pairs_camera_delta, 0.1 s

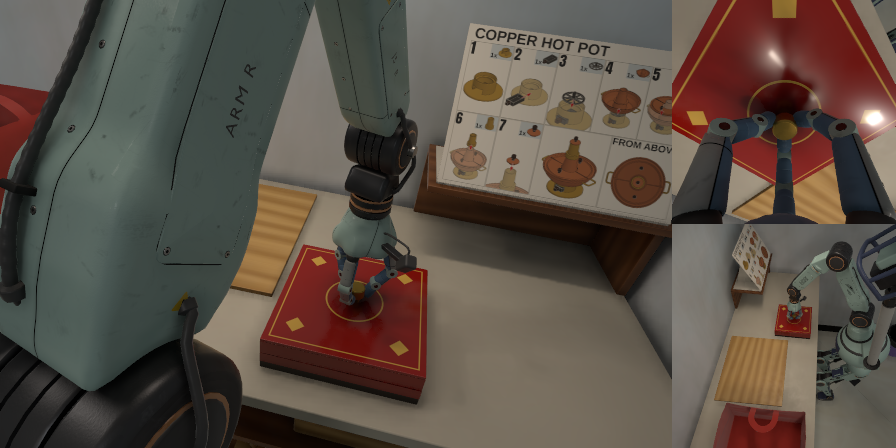R 32 105 657, -11 84 53, -99 -5 -11, 20, tips 0 -19 145, 17 10 146, -13 8 145. Base. Camera 528, 10 -83 -55

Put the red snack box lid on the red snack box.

position x=-1 y=+0 z=-2 grip=-3 thumb thumb_x=+0 thumb_y=+25 thumb_z=-14 index index_x=-32 index_y=-21 index_z=-24 middle middle_x=+28 middle_y=-16 middle_z=-21 | base forward=+0 left=+0 turn_left=+0.0
